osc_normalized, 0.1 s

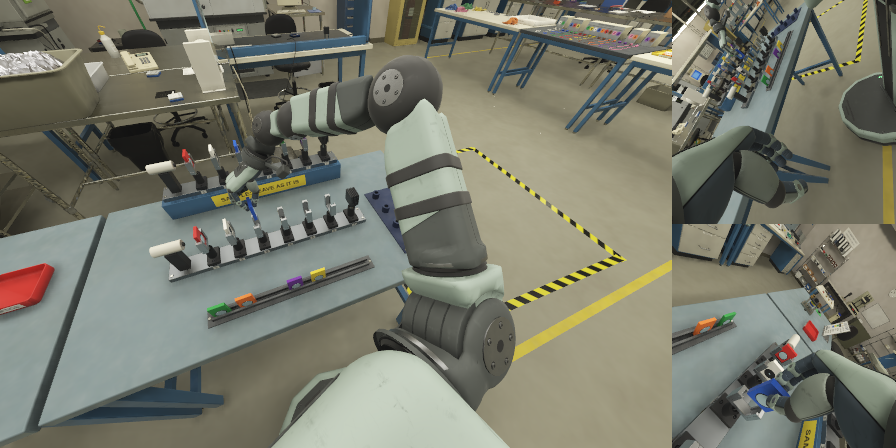R 563 -147 189, -1 0 -100, 31 95 -1, 4, tips 13 30 104, 20 46 106, 5 47 105, -8 36 47. L 197 482 158, -8 9 -99, -61 79 12, 30, tips 13 -18 104, 17 -60 105, 3 -60 105, -11 -61 103. Base. Head -41 50. Camera 112 -49 603, 48 -42 -77, -66 -75 0

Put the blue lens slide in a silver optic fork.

[0.001, 0.005, -0.017, 0.000, -0.013, -0.008, 1.00, 0.000, 0.000, 0.000, 0.000, 0.000, 0.000, 0.000, 0.000, 0.000, 0.000, 0.000, 0.000, 0.000, 0.000, 0.000, 0.000, 0.000, 0.000, 0.27, 0.000, 0.000, 0.000, 0.000, 0.000, 0.000, 0.000, 0.000, 0.000, 0.000, 0.000, 0.000, 0.000, 0.000, 0.000, 0.000, 0.000]
